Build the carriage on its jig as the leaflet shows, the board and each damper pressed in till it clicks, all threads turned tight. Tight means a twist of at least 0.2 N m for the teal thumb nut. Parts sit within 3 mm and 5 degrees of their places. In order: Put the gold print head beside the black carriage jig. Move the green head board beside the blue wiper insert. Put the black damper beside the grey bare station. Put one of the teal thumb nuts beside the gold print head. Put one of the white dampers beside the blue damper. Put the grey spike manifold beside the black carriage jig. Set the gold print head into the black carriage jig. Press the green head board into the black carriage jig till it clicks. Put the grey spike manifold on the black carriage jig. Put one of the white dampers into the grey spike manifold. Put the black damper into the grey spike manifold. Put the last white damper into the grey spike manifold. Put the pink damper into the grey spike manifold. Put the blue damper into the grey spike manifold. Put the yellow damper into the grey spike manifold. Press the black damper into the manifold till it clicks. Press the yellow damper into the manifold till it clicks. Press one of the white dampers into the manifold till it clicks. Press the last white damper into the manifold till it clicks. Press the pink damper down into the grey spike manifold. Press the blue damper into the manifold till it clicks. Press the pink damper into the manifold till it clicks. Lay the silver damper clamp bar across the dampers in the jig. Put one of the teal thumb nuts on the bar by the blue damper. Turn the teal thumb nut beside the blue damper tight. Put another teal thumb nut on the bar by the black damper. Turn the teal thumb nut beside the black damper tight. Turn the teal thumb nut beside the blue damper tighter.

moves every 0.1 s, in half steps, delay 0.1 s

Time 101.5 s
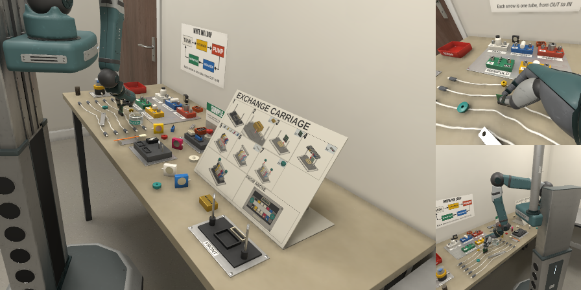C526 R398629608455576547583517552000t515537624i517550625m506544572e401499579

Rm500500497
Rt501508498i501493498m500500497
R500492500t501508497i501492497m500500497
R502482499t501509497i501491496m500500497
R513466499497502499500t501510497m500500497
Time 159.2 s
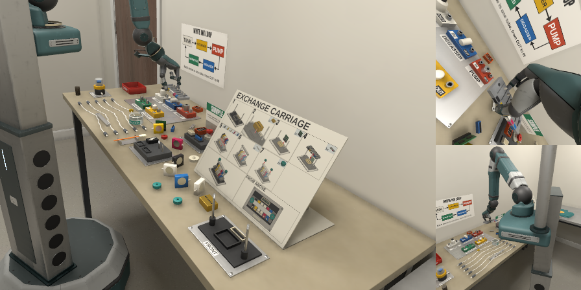C526 R456599597517596480575500566029t515516624i515573625m506545563e410461579

B500500568
B500500573
B500500576
B500500579
R498498501 B500500581
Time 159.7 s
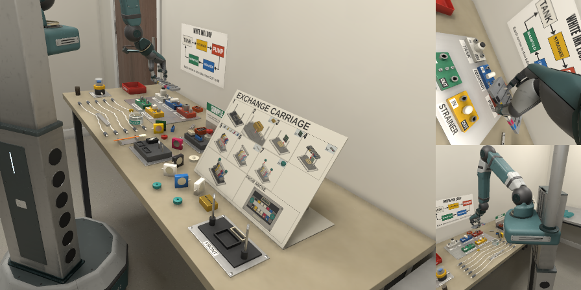C526 R437599625522596485556500583029t515516624i515573625m506545563e398461595

B500500583
R500500500 B500500584
B500500584
B500500584
B500500583
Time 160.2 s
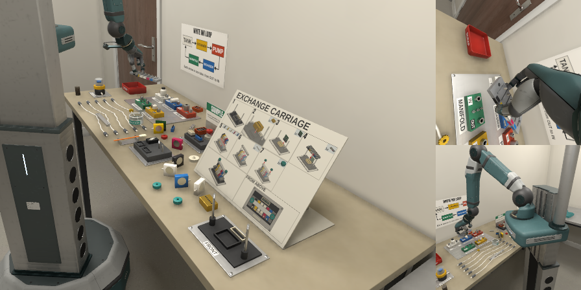C526 R407599650525596493527500596029t515516624i515573625m506545563e379461610

B500500581
B500500578
B500500575
B500500572
B500500567
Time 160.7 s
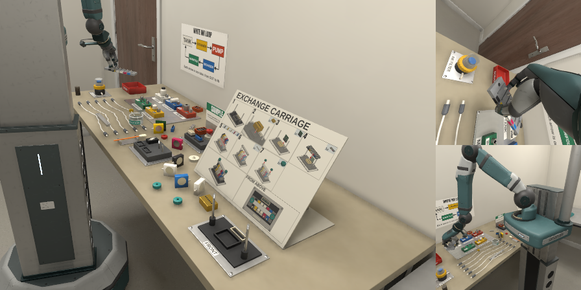C526 R372599665526596501497500600029t515516624i515573625m506545563e357461618

B500500562
B500500556
B500500551
B500500545
B500500537
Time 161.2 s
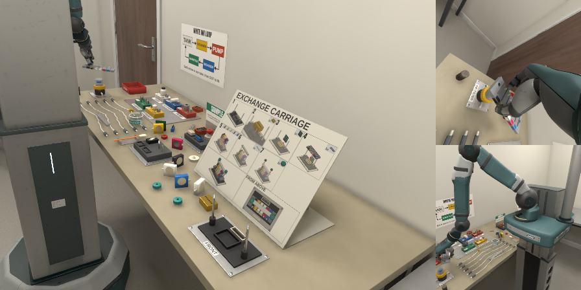C526 R343599668526596507475500597029t515516624i515573625m506545563e339461619

R503500501 B500500530
B500500523
B500500516
B500500509
Rt500523495 B498500502
